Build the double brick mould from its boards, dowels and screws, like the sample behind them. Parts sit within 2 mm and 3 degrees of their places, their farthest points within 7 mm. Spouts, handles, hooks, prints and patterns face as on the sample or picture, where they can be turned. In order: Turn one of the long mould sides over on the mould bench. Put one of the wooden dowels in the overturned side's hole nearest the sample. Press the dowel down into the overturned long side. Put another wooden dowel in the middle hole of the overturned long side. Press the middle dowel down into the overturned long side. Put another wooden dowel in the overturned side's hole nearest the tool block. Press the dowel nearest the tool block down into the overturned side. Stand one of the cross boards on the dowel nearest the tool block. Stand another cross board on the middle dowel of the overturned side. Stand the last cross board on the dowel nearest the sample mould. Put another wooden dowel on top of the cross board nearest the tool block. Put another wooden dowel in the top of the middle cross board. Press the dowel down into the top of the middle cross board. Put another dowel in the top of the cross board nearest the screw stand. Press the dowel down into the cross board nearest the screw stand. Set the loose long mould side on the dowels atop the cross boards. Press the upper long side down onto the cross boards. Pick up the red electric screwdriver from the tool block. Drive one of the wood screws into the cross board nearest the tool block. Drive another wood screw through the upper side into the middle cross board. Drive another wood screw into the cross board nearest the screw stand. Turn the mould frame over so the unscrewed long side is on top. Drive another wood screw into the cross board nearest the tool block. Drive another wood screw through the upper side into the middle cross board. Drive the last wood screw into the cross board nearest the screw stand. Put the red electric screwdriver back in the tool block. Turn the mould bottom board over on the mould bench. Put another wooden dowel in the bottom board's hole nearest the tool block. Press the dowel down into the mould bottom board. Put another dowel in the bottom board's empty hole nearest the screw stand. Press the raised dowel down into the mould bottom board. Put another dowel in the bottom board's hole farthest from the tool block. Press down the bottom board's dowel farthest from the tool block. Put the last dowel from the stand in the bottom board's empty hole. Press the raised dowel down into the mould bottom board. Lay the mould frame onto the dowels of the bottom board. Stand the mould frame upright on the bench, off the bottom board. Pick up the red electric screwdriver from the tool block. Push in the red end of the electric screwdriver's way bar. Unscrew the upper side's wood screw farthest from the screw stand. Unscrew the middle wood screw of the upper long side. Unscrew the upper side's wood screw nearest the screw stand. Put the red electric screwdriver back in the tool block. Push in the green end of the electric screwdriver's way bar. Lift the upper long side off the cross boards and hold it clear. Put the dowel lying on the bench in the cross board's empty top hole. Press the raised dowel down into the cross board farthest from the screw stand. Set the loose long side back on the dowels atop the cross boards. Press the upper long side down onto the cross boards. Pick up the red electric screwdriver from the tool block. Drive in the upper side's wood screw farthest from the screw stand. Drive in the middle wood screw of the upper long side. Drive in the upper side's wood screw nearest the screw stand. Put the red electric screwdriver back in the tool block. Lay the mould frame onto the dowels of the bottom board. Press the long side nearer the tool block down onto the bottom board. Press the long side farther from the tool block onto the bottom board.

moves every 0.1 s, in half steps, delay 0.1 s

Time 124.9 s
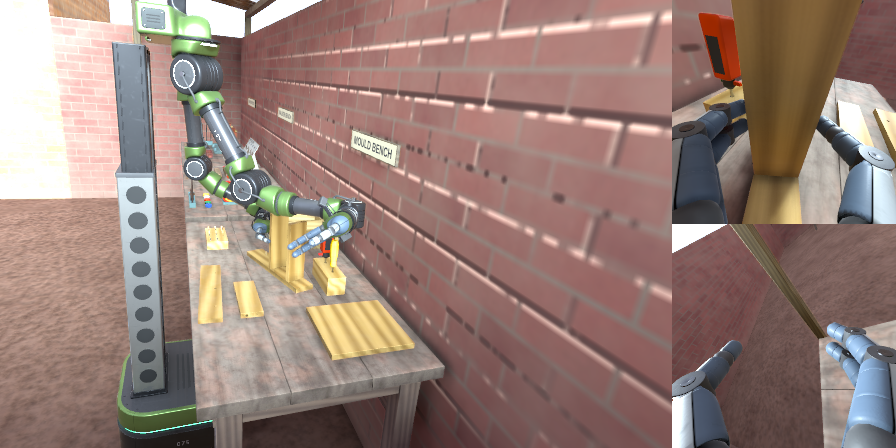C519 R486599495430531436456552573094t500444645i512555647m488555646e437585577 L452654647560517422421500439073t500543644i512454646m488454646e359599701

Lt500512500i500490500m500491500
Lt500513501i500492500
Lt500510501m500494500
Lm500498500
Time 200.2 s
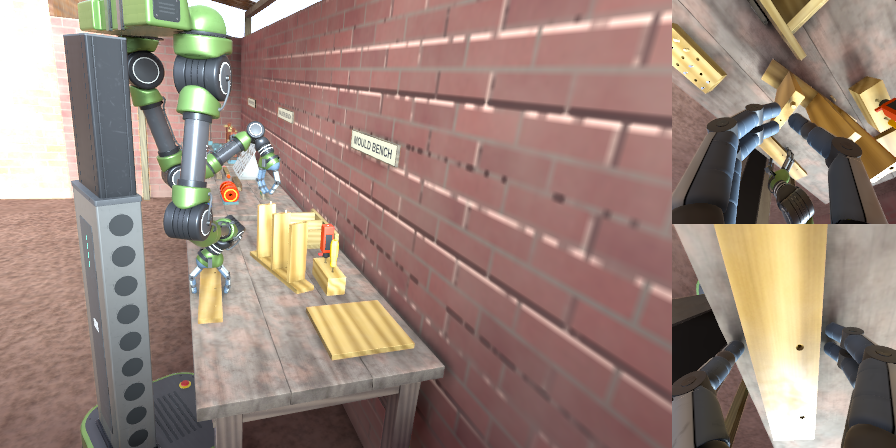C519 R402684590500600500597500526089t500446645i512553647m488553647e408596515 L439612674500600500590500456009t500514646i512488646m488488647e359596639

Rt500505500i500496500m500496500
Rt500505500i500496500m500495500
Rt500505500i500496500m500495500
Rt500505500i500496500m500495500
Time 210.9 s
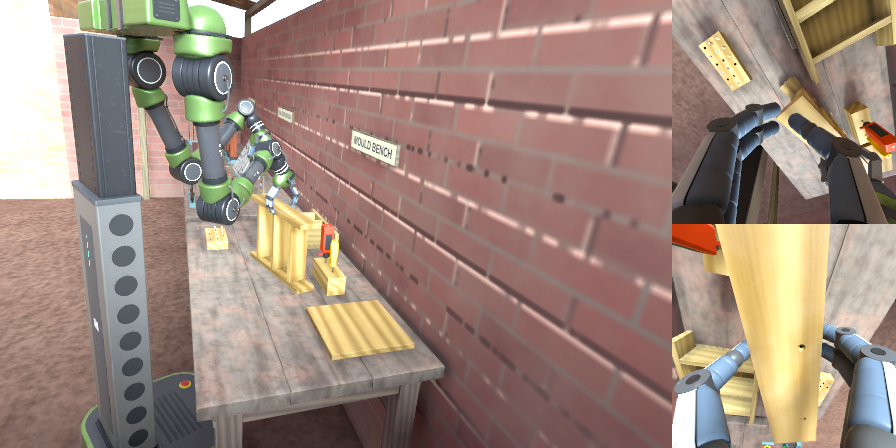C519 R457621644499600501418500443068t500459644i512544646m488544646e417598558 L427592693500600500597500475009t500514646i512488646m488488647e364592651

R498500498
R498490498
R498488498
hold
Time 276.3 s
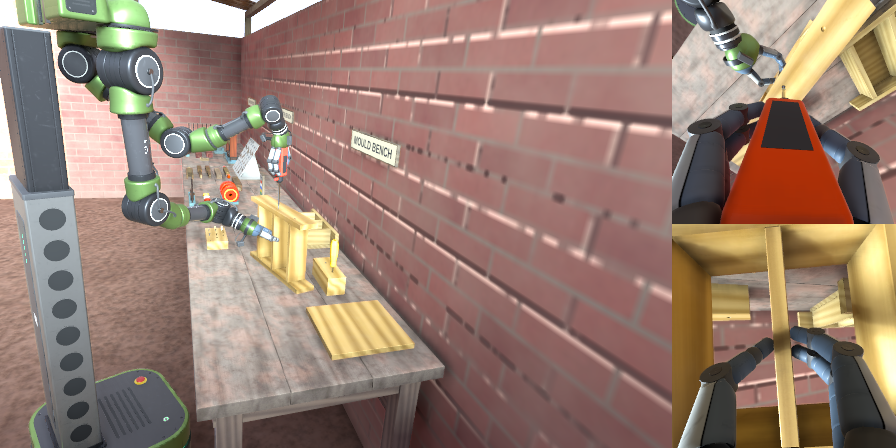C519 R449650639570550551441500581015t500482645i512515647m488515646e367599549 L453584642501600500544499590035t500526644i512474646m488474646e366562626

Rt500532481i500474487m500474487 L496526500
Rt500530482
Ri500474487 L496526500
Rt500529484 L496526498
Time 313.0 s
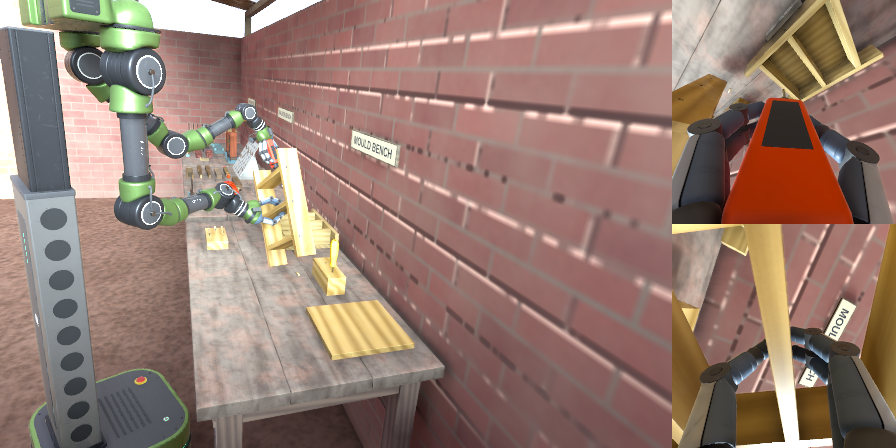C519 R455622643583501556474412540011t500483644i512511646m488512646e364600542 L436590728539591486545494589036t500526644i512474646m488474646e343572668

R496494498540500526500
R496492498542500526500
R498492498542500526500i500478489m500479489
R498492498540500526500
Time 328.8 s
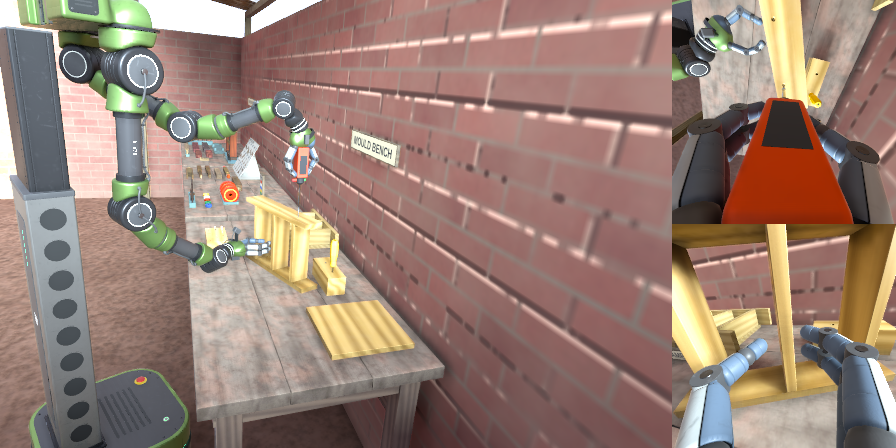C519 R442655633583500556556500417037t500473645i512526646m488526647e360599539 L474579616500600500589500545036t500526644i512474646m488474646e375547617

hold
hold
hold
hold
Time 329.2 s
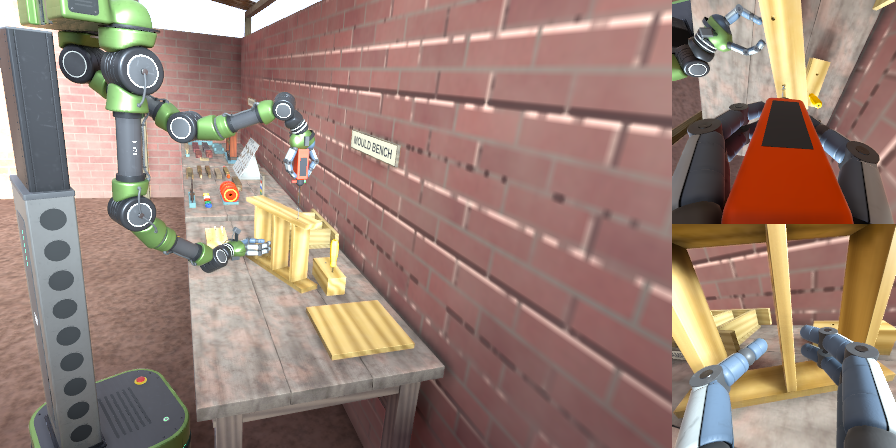C519 R442655633583500556556500417037t500473645i512526646m488526647e360599539 L474580616500600500589500545036t500526644i512474646m488474646e375548617

hold
L494494500
L492494500
hold
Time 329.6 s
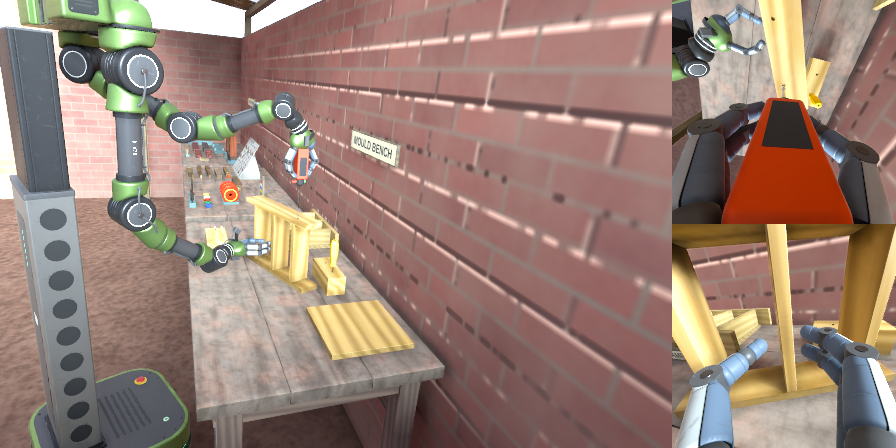C519 R442655633583500556556500417037t500473645i512526646m488526647e360599539 L474580616500600500589500545036t500526644i512474646m488474646e375548617

hold
hold
L498502500
L498510500
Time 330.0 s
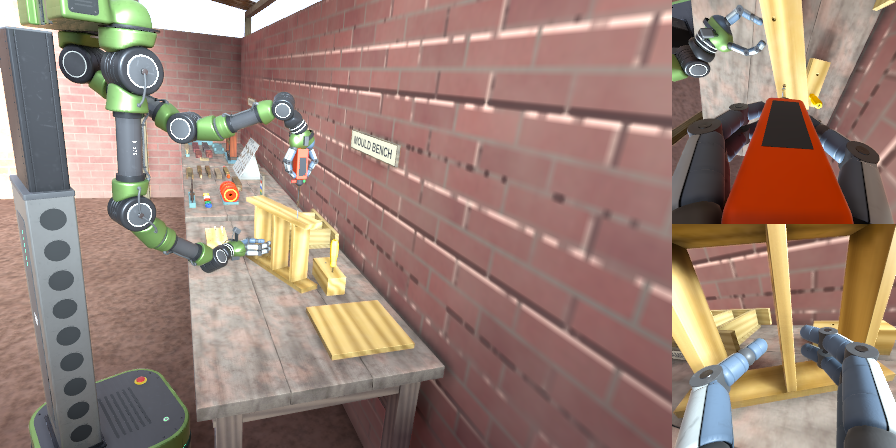C519 R442655633583500556556500417037t500473645i512526646m488526647e360599539 L474580616500600500589500545036t500526644i512474646m488474646e375548617

L498516500
L496518500
L496518500
L496518500
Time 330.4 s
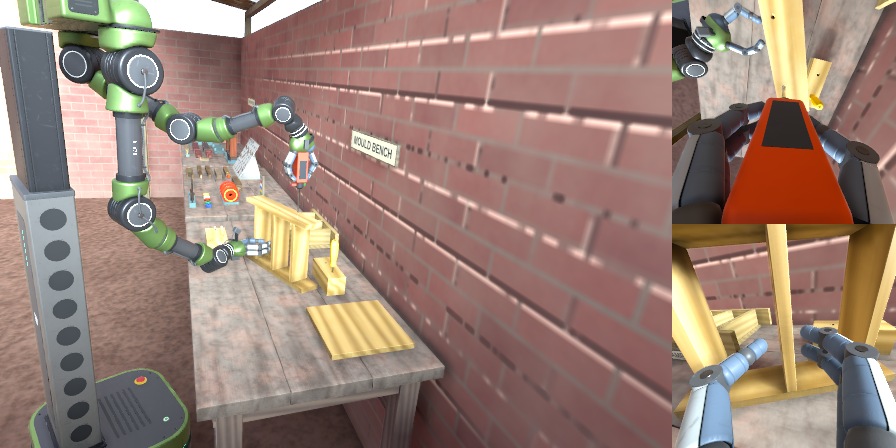C519 R442655633583500556556500417037t500473645i512526646m488526647e360599539 L474583616500600500589500545036t500526644i512474646m488474646e374549617

L496518500
L496520500
L496522500
hold
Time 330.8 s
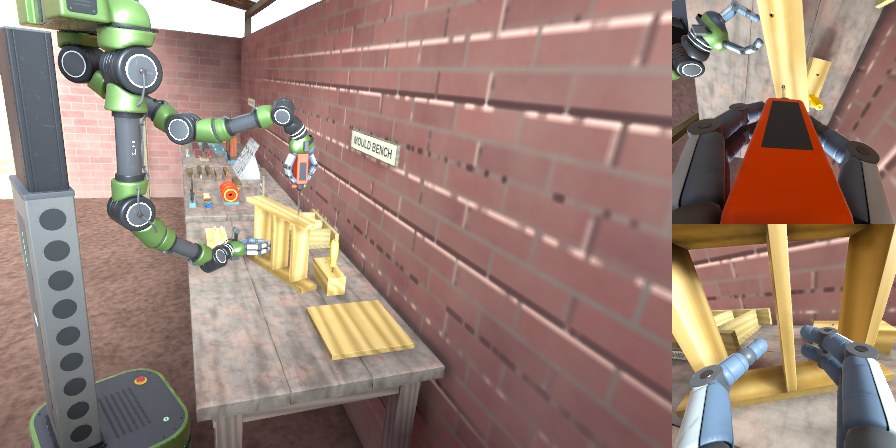C519 R441655633583499556556500417037t500473645i512526646m488526647e360599539 L474584616501600500589499545036t500526644i512474646m488474646e374549617

L496524502
hold
L494524500
L494524500
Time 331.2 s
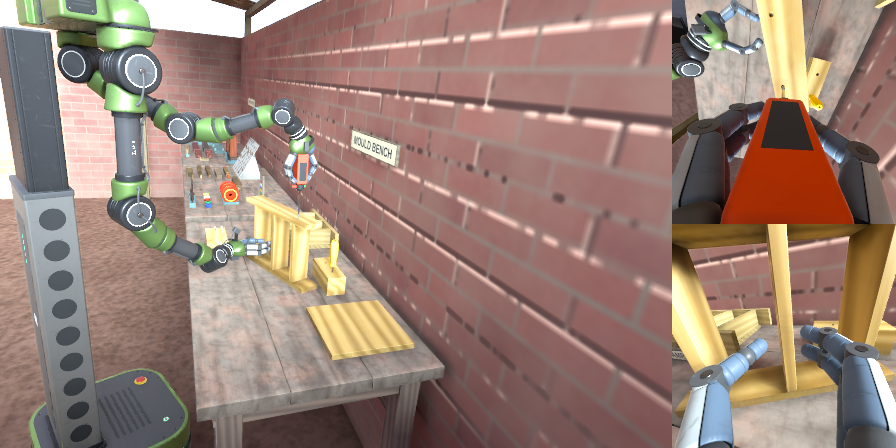C519 R441655633583499556556500417037t500473645i512526646m488526647e361599539 L474584616501600500589499545035t500526644i512473646m488474646e374549617

L494524500
L494524500
L494524500
L494524500
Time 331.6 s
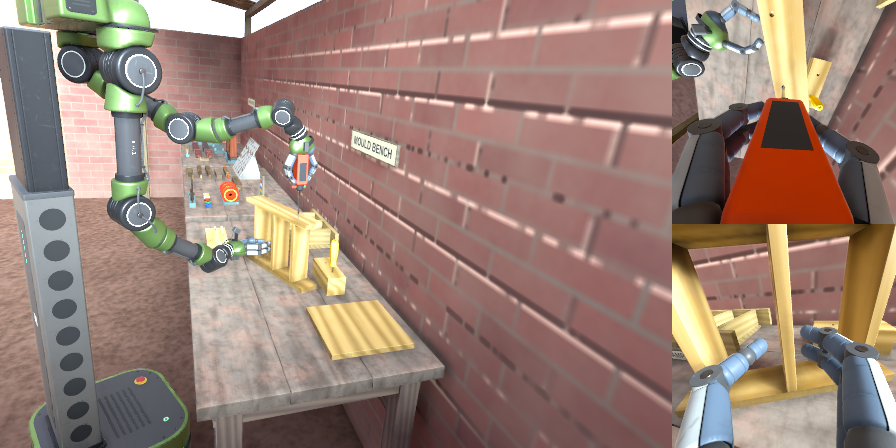C519 R441655633583499556556500417037t500473645i512526646m488526647e361599539 L474585616501600500589499545035t500526644i512473646m488474646e374549617

L494524500
L494524500
L496524500
L496524500
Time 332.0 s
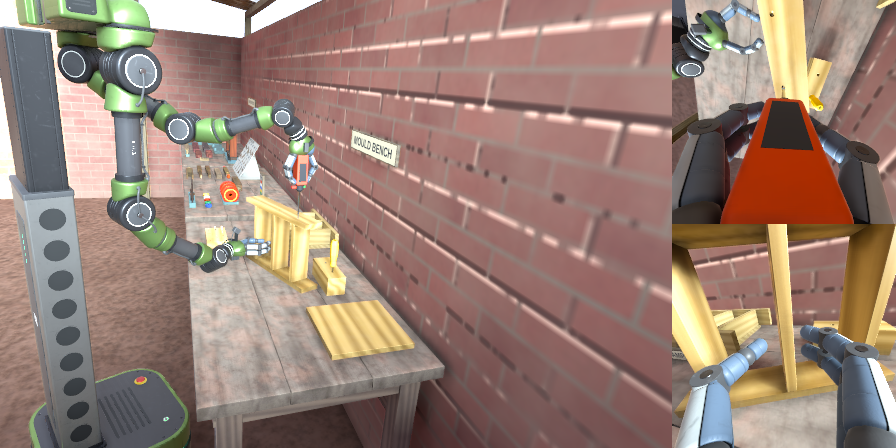C519 R441655633583499556556500417037t500473645i512526646m488526647e361599539 L474585616501600500589499545035t500526644i512473646m488474646e374549617

L494524500
L494524500
L494524500
hold
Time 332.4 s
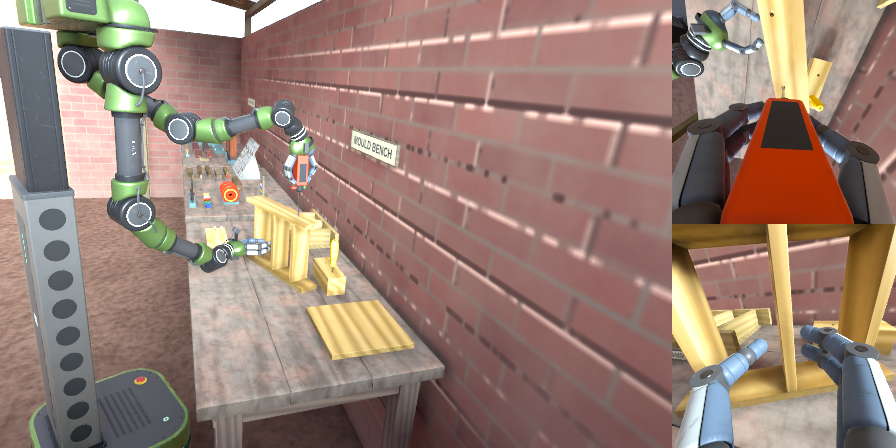C519 R441655633583500556556500417037t500473645i512526646m488526647e361599539 L474586616501600500589499545035t500526644i512473646m488474646e374549617

L494524500
L494524500
L494524500
L496524500
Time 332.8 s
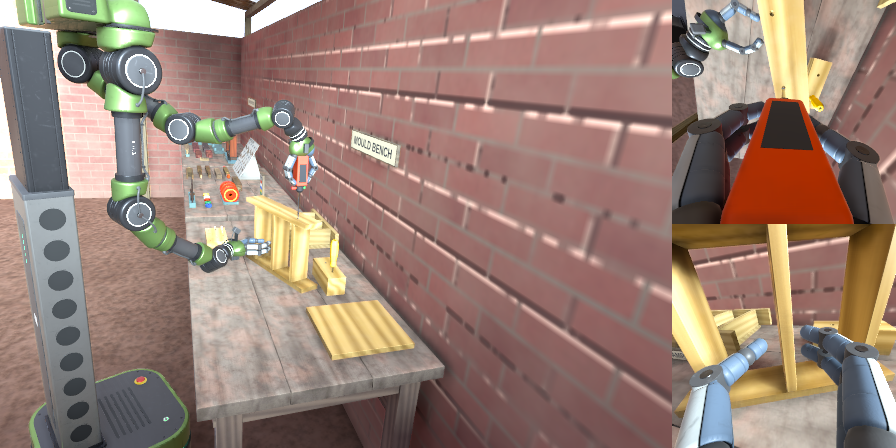C519 R441655633583499556556500417037t500473645i512526646m488526647e361599539 L474586616501600500589499545036t500526644i512473646m488474646e374549617

L496524500
hold
hold
hold
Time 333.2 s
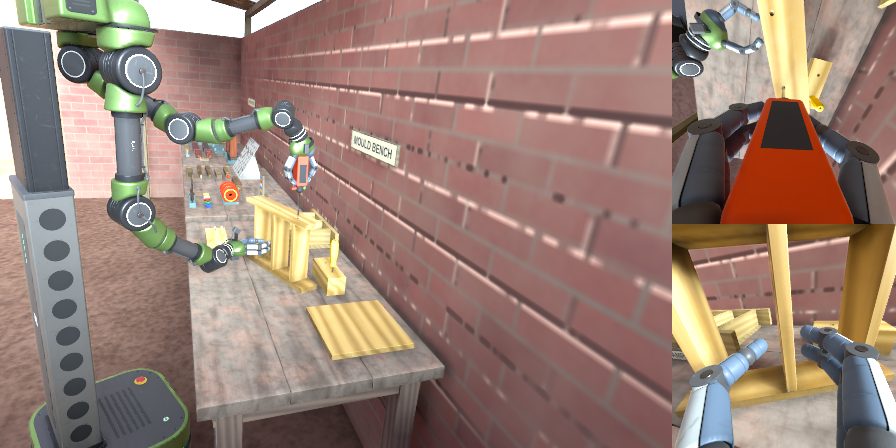C519 R441655633583499556556500417037t500473645i512526646m488526647e361599539 L474586616501600500589499545036t500526644i512473646m488474646e374549617

L494522500
L494524500
hold
L494524500
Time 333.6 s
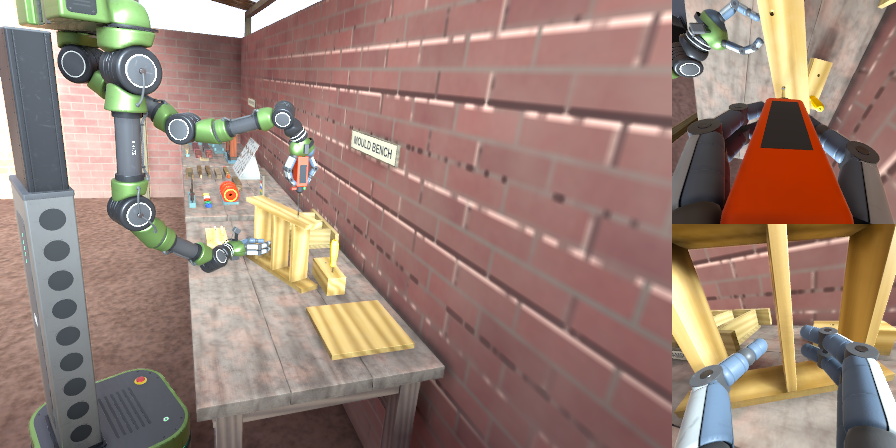C519 R441655633583499556556500417037t500473645i512526646m488526647e361599539 L474586616501600500589499546036t500526644i512473646m488474646e374549617

hold
L494526500
hold
L494526500
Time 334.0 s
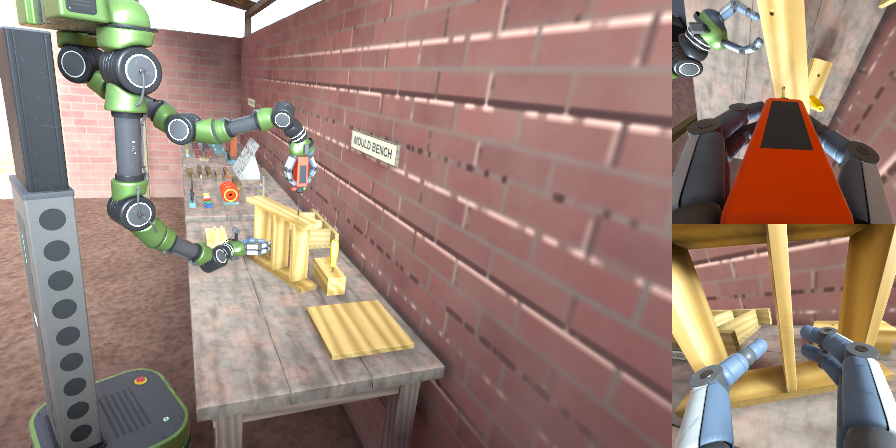C519 R441655633583499556556500417037t500473645i512526646m488526647e361599539 L474587616501600500589499546036t500526644i512473646m488474646e374549617

L496528500
hold
L494528500
L494528500
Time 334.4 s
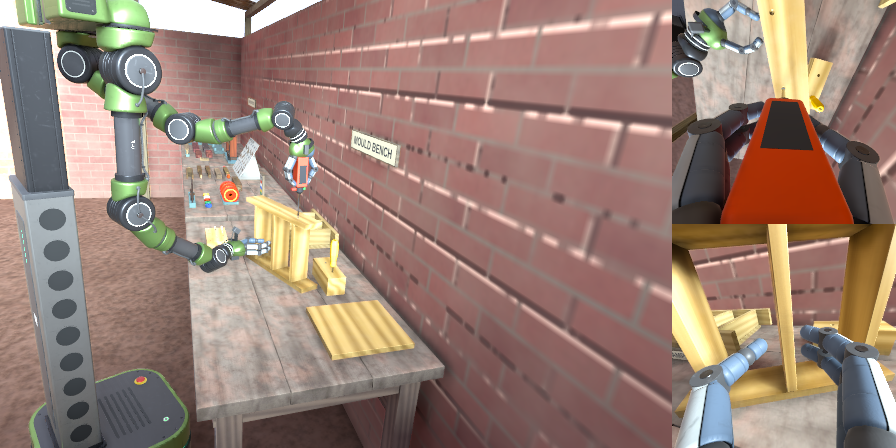C519 R441655633583499556556500417037t500473645i512526646m488526647e361599539 L474587616501600500589499546036t500526644i512473646m488474646e374549617

L494530500
hold
L496530500
L496532500
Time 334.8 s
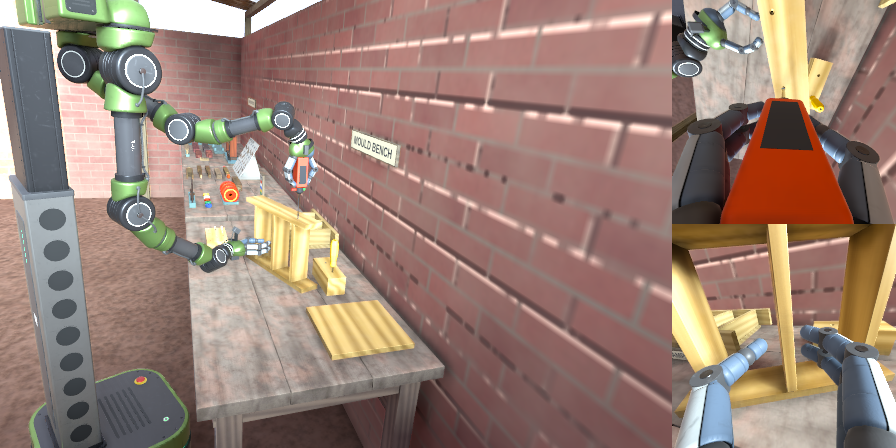C519 R441655633583499556556500417037t500473645i512526646m488526647e361599539 L474587616501600500589499546035t500526644i512473646m488474646e374549617

hold
L494532500
hold
L494534500
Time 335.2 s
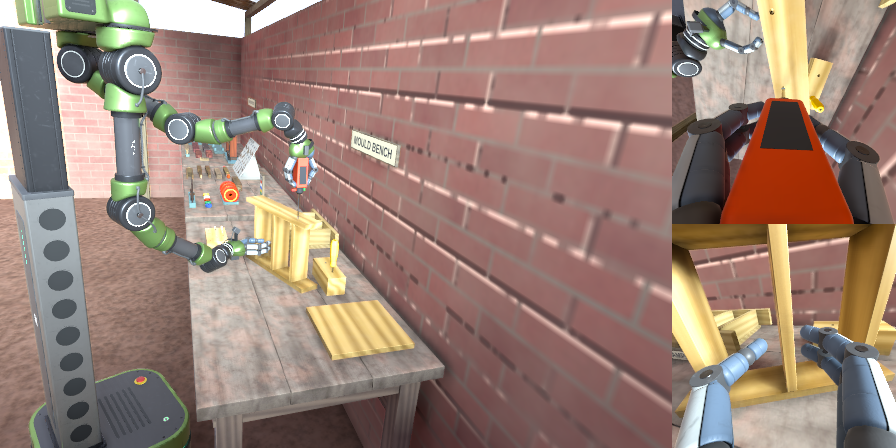C519 R441655633583499556556500417037t500473645i512526646m488526647e361599539 L474588616501600500589499546035t500526644i512473646m488474646e374549617

hold
L494534500
hold
L496536502
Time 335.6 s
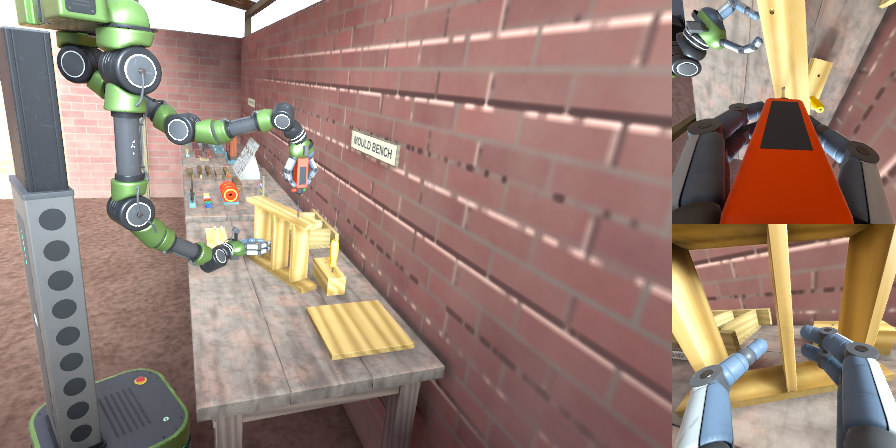C519 R441655633583499556556500417037t500473645i512526646m488526647e361599539 L474588616501600500589499546035t500526644i512473646m488474646e374549617

hold
hold
L494536500
L494536500
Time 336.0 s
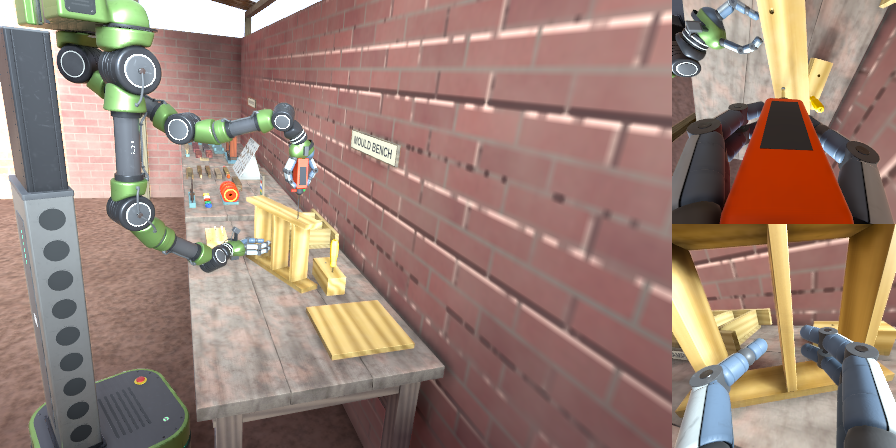C519 R441655633583499556556500417037t500473645i512526646m488526647e361599539 L474588616501600500589499546036t500526644i512473646m488474646e374549617

L494538500
hold
L494538500
hold
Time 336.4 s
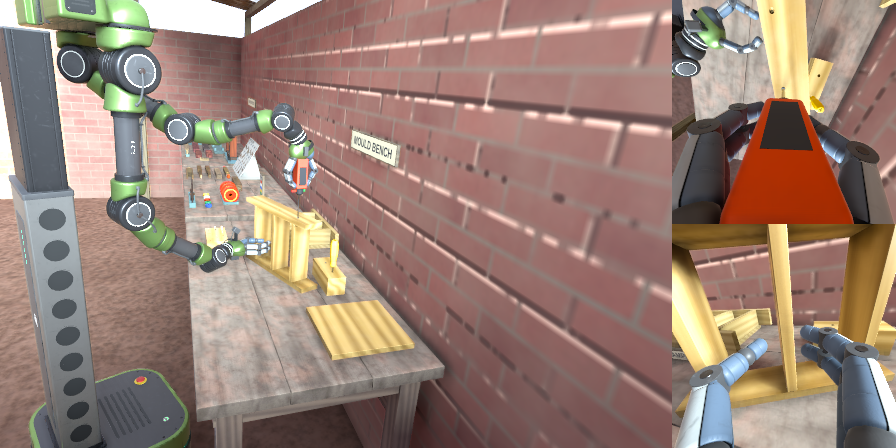C519 R441655633583499556556500417037t500473645i512526646m488526647e361599539 L474588616501600500589499546035t500526644i512473646m488474646e374550617

L496540500
hold
L494540502
L494540502
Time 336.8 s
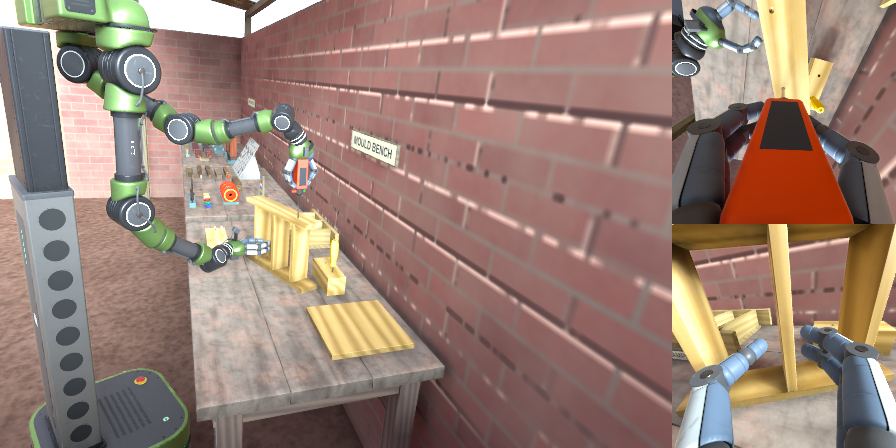C519 R441654633583499556556500417037t500473645i512526646m488526647e361599539 L474589616501600500589499546035t500526644i512473646m488474646e374549617

hold
L496542500
hold
L494542500
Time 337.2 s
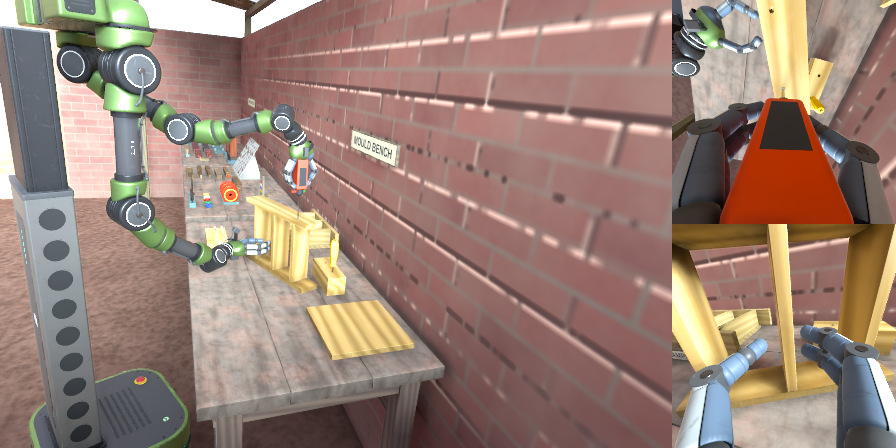C519 R441654633583499556556500417037t500473645i512526646m488526647e361599539 L474589616501600500589499546035t500526644i512473646m488474646e374549617

hold
L494544502
hold
L496544502
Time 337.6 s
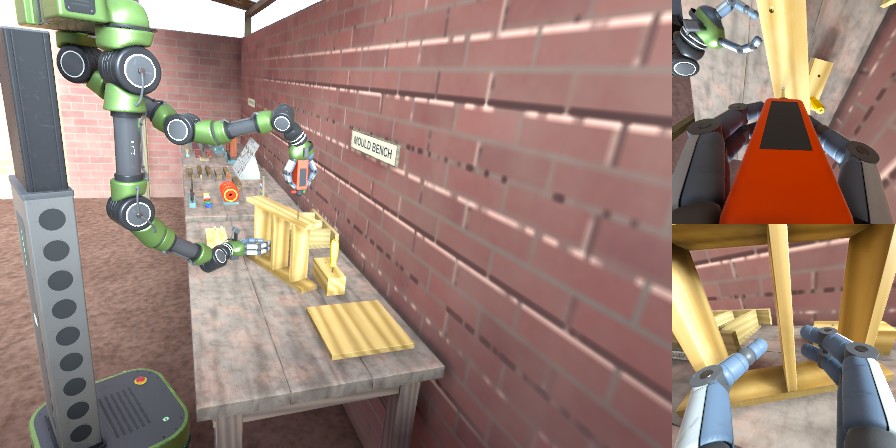C519 R441654633583499556556500417037t500473645i512526646m488526647e361599539 L474589616501600500589499546035t500526644i512473646m488474646e374550617

hold
hold
hold
L494542500
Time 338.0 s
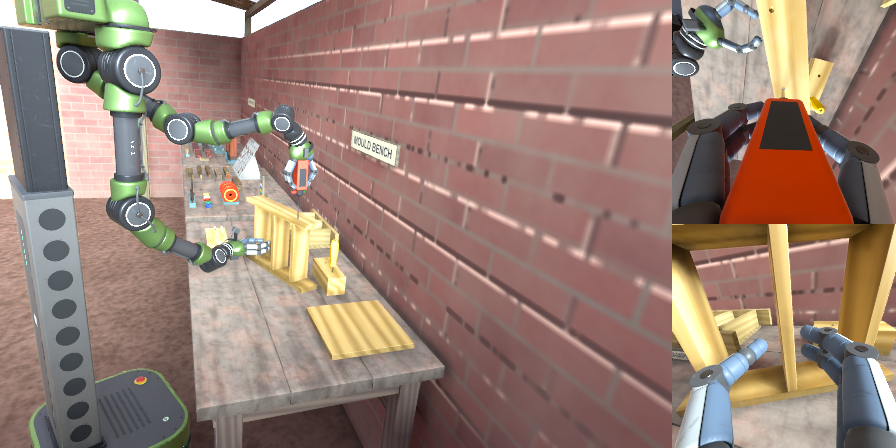C519 R441654633583499556556500417037t500473645i512526646m488526647e361599539 L474590616501600500589499546035t500526644i512473646m488474646e374549617

hold
hold
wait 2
L494526500
L494506502
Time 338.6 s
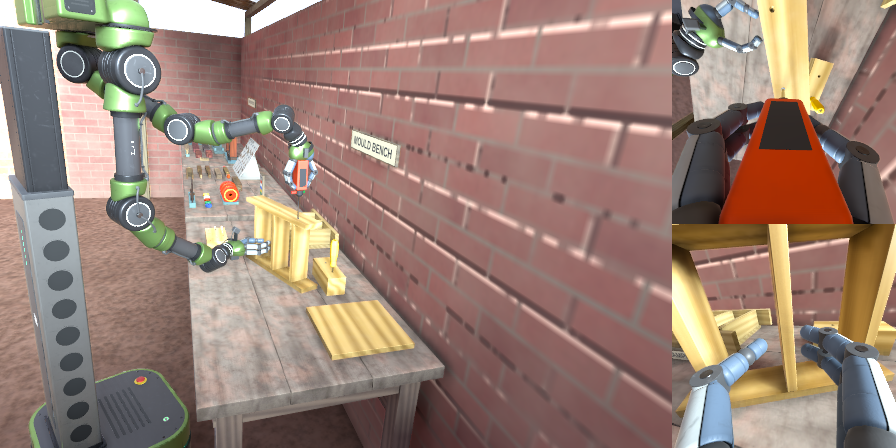C519 R441654633583499556556500417037t500473645i512526646m488526647e361599539 L474590616501600500588499547036t500526644i512473646m488474646e374550617

L496476502
L490448505500504500500
L463436524502490498500
L430444544502476498500
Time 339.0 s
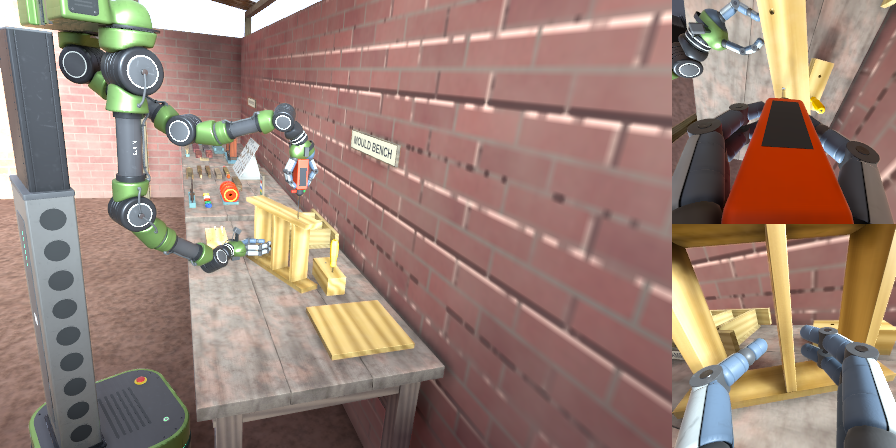C519 R442655634583500556556500417037t500473645i512526646m488526647e360599539 L474585617500600500589500546036t500526644i512474646m488474646e373551618

L402474566500464500500
L392492576498460500500
L391504583500456502500
L393510582500456502500
